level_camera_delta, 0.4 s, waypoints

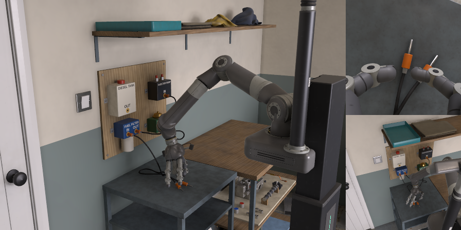R 41 761 1641, 29 94 -17, -34 -7 -94, 22, tips 0 -23 157, 30 123 158, 0 22 160, -30 125 157. Camera 1600, 0 26 97, 100 1 0

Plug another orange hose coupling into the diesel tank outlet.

R508529495499508497501t500500500i500502498m500499500r500500500
